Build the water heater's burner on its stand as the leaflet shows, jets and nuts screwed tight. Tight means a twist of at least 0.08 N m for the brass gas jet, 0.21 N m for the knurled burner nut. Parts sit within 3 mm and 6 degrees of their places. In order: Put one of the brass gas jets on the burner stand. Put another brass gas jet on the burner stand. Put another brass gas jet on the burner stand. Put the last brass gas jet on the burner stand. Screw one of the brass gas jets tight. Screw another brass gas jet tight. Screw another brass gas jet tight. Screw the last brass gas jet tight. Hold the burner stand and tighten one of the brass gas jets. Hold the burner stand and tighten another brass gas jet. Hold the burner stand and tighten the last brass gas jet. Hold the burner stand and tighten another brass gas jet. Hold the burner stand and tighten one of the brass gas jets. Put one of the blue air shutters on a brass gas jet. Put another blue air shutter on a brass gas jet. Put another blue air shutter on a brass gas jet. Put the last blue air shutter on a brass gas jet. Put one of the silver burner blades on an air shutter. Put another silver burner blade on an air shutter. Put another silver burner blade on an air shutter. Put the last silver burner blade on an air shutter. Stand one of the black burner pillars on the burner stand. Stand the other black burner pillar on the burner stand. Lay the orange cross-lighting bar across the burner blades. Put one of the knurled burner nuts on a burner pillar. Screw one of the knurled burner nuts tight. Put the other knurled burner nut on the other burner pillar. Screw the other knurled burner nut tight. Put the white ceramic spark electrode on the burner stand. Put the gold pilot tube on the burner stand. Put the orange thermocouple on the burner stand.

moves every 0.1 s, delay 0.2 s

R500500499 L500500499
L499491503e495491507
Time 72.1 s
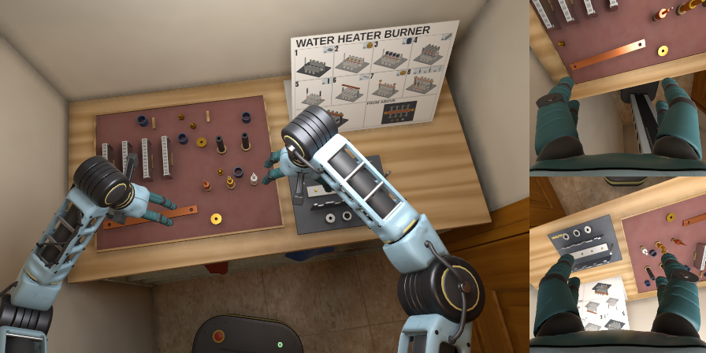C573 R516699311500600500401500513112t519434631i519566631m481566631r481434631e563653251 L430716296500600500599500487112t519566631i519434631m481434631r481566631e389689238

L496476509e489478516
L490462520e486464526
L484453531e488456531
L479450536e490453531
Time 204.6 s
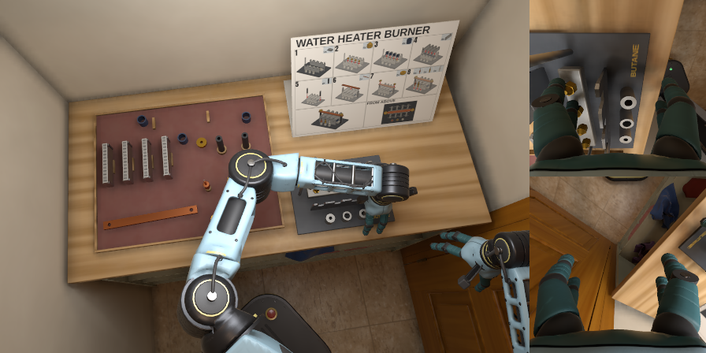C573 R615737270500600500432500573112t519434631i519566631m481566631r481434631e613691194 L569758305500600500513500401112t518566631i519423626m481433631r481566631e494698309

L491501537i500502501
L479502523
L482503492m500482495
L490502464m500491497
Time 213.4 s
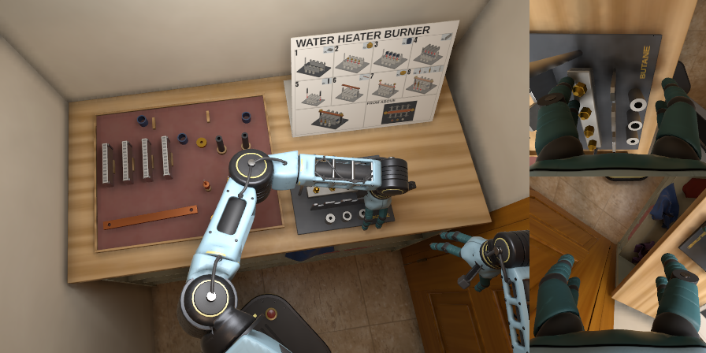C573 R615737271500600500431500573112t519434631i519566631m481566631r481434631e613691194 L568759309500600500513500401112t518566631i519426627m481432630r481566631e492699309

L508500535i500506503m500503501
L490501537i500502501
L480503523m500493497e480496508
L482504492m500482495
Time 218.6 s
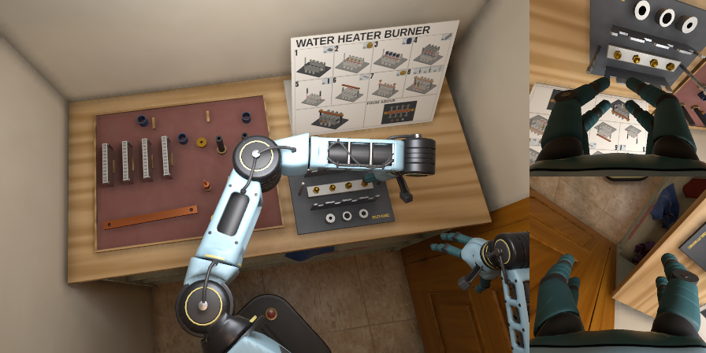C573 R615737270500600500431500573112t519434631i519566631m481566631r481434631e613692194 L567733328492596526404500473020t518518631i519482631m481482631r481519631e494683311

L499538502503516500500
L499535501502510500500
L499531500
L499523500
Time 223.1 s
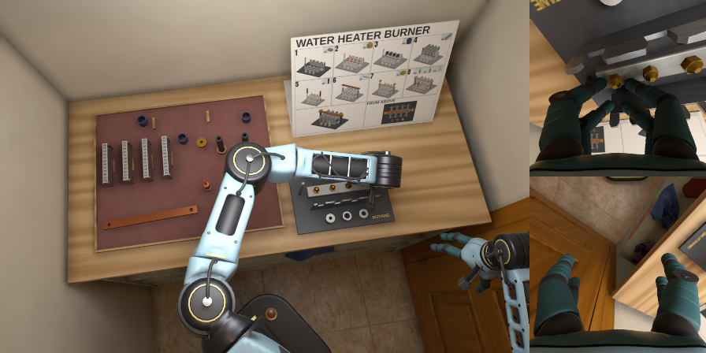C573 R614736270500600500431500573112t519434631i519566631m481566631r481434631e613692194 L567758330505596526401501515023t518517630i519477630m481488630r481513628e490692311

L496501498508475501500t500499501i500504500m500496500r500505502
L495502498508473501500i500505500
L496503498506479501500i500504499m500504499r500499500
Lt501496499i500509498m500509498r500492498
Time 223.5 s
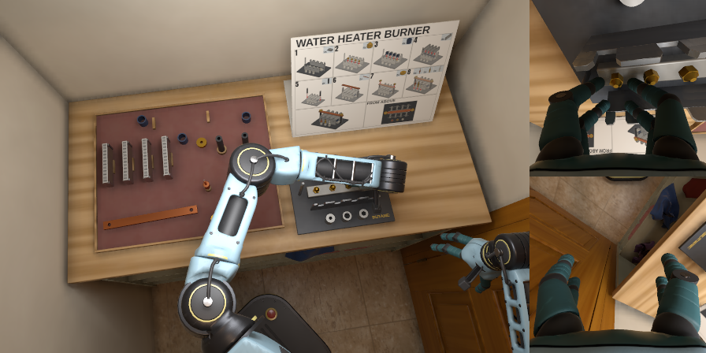C573 R615736270500600500432500573112t519434631i519566631m481566631r481434631e613692194 L567757330498595532400500491028t518519631i519475631m481481631r481519631e493692310

L498504500
hold
L499504502499504501500t500499499r500498499
L499504503498509501500e496496502
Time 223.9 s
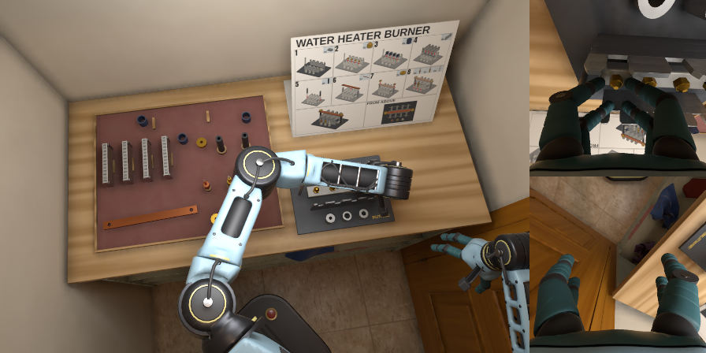C573 R615736270500600500432500573112t519434631i519566631m481566631r481434631e613692194 L566757329495594535402501482024t519516630i519476631m481488629r481513629e494693310

L499504503497513501500
L499504502496515501500i500508498
L499504501496515501500
L499504500497511501500
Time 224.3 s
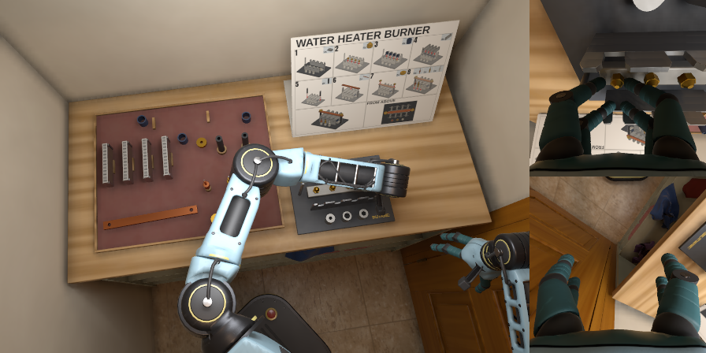C573 R615737270500600500431500573112t519434631i519566631m481566631r481434631e613692194 L567757330498594534400502491022t519515629i519477631m481490629r481511628e493692310

hold
hold
hold
L499500499500500500500
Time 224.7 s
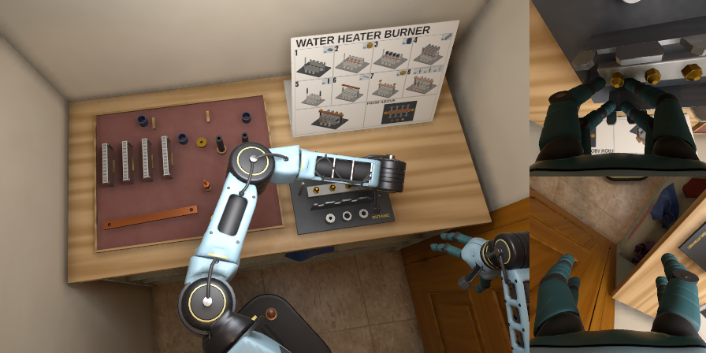C573 R615736270500600500432500573112t519434631i519566631m481566631r481434631e613692194 L567758330502595531400502502023t519515629i519476631m481490629r481511628e491692311

hold
hold
Lt500497500i500507499m500503499r500497500
Lt500496499i500506498m500504498r500496499
L500501500t500495499i500507498m500506498r500494498
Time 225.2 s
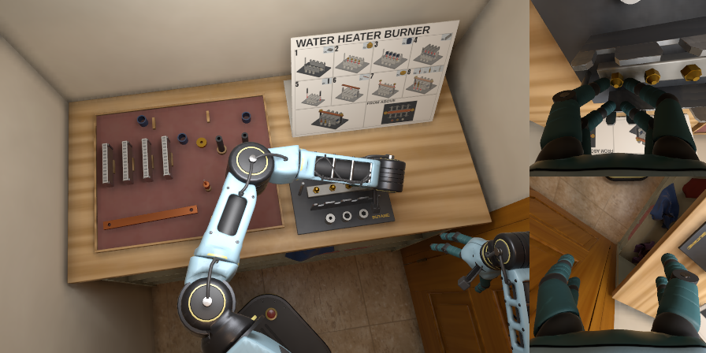C573 R615736270500600500431500573112t519434631i519566631m481566631r481434631e613692194 L567758330502595530400502502015t519515629i519483629m481490629r481511628e491692311

L499502500500502501500t500495499i500508497m500506498r500494498
L499503499499505501500t500494499i500509497m500506498r500494498
L499504499499509502500t500493498i500511496m500507497r500493497
L500504500498512501500m500507497r500492497
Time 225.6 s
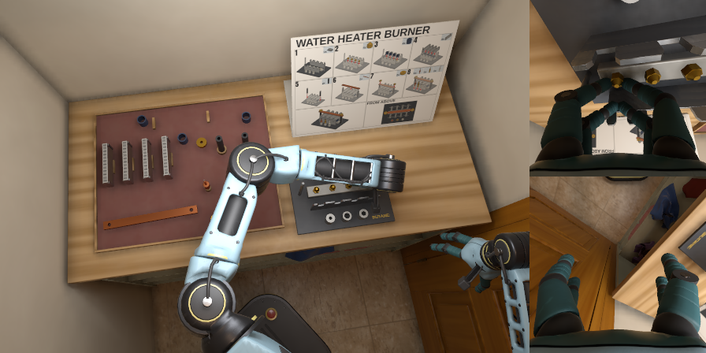C573 R615736270500600500431500573112t519434631i519566631m481566631r481434631e613692194 L567758330502595530400501504011t519512629i519485629m481494628r481507628e491692311

L500504500498511501500t500498499i500505498m500503499r500497499
Lt500501500i500499500m500499500r500501500
Lt500503500i500498500m500497500r500503500
Lm500498500
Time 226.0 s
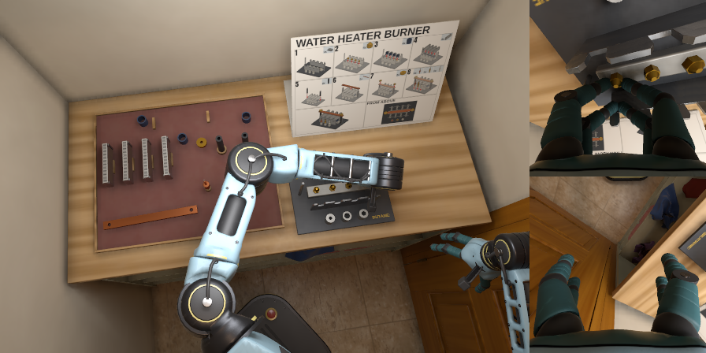C573 R615736270500600500432500573112t519434631i519566631m481566631r481434631e613692194 L568758330504596528401500515012t519512629i519484629m481494628r481507628e490692311

hold
Lt500502501
L498502499502494500500m500499500r500503501
L497501498504484500500t500502501i500499501
L496501497506476500500t500503501i500499501m500499500r500503501
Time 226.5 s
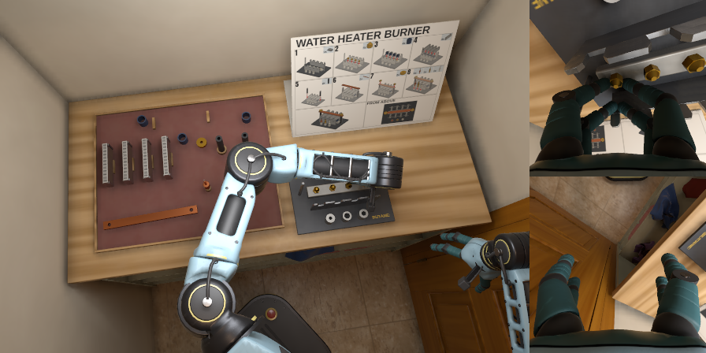C573 R615736270500600500431500573112t519434631i519566631m481566631r481434631e613692194 L568758330504596527401500515014t519513629i519483629m481492628r481507627e490692311

L495501497508471500500
L496502497507476500500i500499500
Lt500503502i500495502m500496503r500504503
Lt500499502i500496502m500498503r500502503
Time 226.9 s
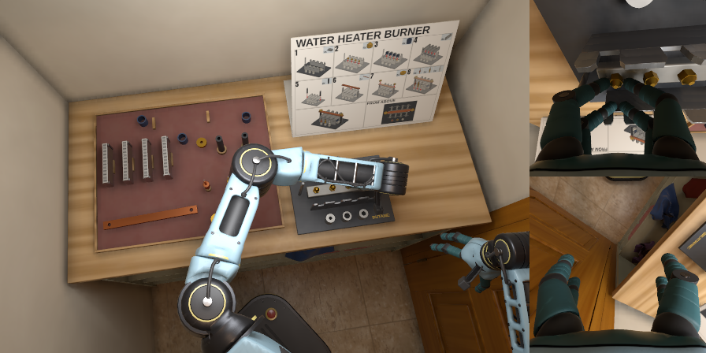C573 R615736270500600500432500573112t519434631i519566631m481566631r481434631e613692194 L566758329496594534401500487016t519515629i519482629m481491628r481510628e494692310

L499504500r500500503
L499504500500499500500t500497501m500502501r500498501
Lt500496500m500504500r500496500
Lt500496500m500504500r500495500
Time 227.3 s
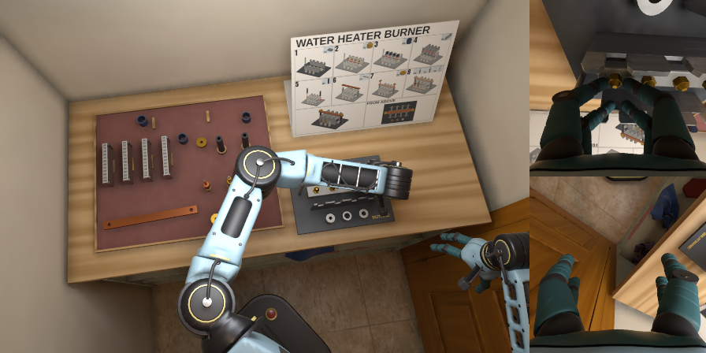C573 R614736270500600500431500573112t519434631i519566631m481566631r481434631e613692194 L566757329494593535402500482017t518513631i519480631m481489631r481512631e494693310

Lt500496500m500504500r500495500
Lt501501500m500504500r500495500
Lt501493497i500512497m500511495r500489495
Lt501482491i500529487m500526483r500474483
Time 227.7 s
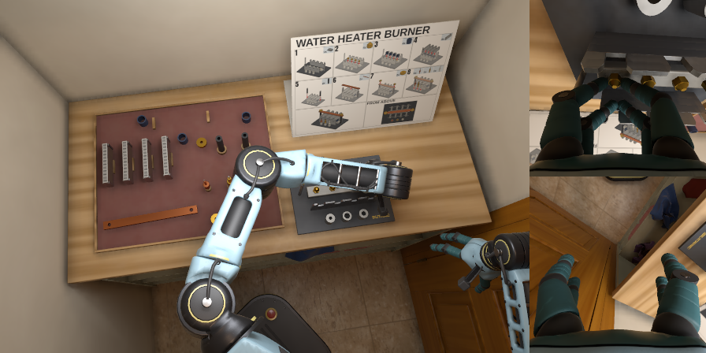C573 R614736270500600500431500573112t519434631i519566631m481566631r481434631e613692194 L566757329494593535402500481015t518511631i519480631m481493631r481507631e494693310

Lt500473483i500540474m500537468r500463468
L500504500499503500500t500473482i500539473m500537467r500463467
L501504501498508500500t500473483i500539474m500537468r500463468
L501504501497512500500
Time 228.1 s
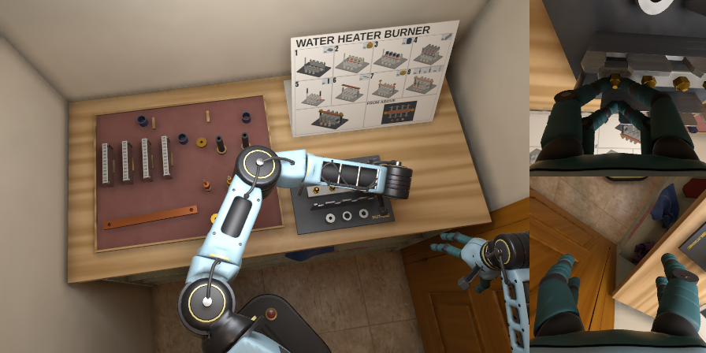C573 R614736270500600500431500573112t519434631i519566631m481566631r481434631e613692194 L566757329494593535402501482009t518509629i519484630m481496630r481505630e494693310

L502504500497514500500
L502504500497515500500
L502504500496516501500
L502504501496516501500e495496502
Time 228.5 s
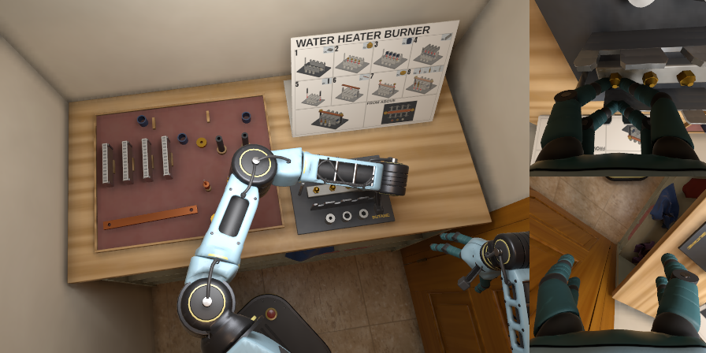C573 R614736270500600500431500573112t519434631i519566631m481566631r481434631e613692194 L567758330499595532400501496008t519509629i519484629m481496630r481505630e492693311

L502504501496516501500t500476486i500536478m500534472r500466472
L502504500498512500500t500489495i500518493m500517490r500482490
L501504500499508500500t499500500i500499500m500499500r500501500
Lt499503500i500497500m500498500r500503500
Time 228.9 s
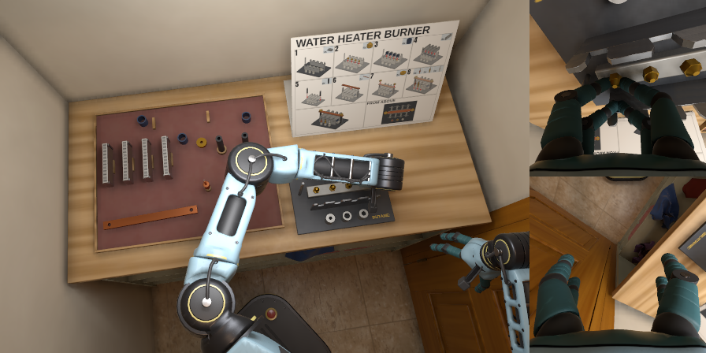C573 R614736270500600500432500573112t519434631i519566631m481566631r481434631e613692194 L567758330504596528401500513009t519509629i519484630m481495630r481505630e490691311

Lt499504500i500496500m500496500r500504500
Lt500507501i500493501m500490500r500511500
Lt500509501i500491501m500490500r500513500
Lt500510502i500489502m500490501r500514501
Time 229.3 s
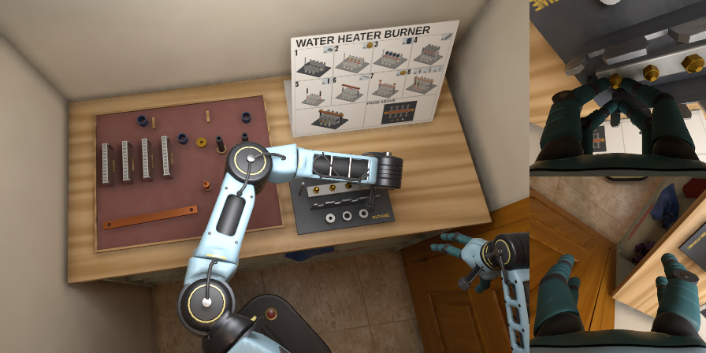C573 R615736270500600500432500573112t519434631i519566631m481566631r481434631e613692194 L568758330505596527401500516014t519512629i519482629m481491630r481509630e490691311

Lt500510503i500488502m500490501r500516502
L499499499502497501500t500509503i500489503m500489502r500517503
L498493499504491501500t500505502i500499502m500491501r500512503
L498487499505488501500t500502502i500502501m500494501r500508503
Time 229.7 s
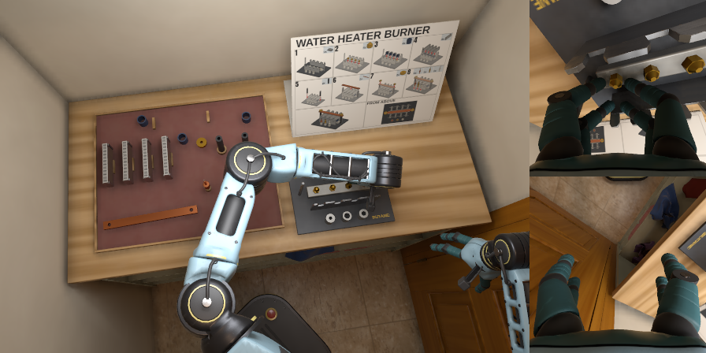C573 R615736270500600500431500573112t519434631i519566631m481566631r481434631e613692194 L568758330505596526401501514026t519517630i519475630m481487630r481512628e490691311

L498481499506487500500i500505500r500504502
L498482499504490500500t500498500i500506500
Li500505500
L499496500501498500500i500504500r500501501
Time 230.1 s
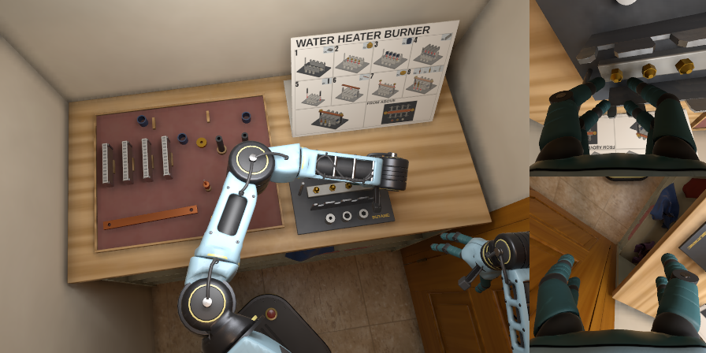C573 R615736270500600500432500573112t519434631i519566631m481566631r481434631e613692194 L567753330500595531400500500026t519519631i519477631m481481631r481517630e491690311

Lr500501501
Lr500501501
hold
L499503500501499500500
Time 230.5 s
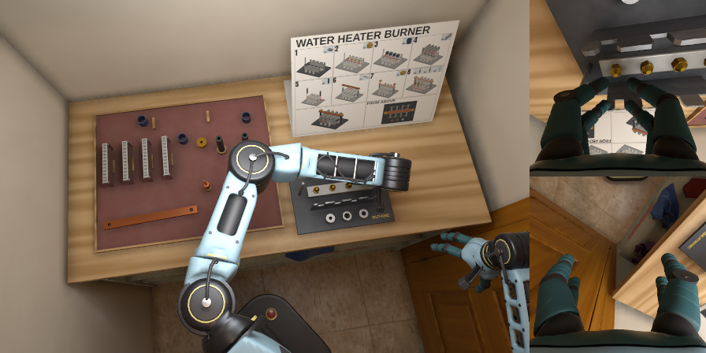C573 R615736270500600500432500573112t519434631i519566631m481566631r481434631e613692194 L567752330500595532400500498021t519519631i519481631m481481631r481518631e491689311

L498509500501497500500r500501500
L497514499502493500500
L497517499503487500500r500502500
L497515498504485500500
L498511498503488500500r500501500
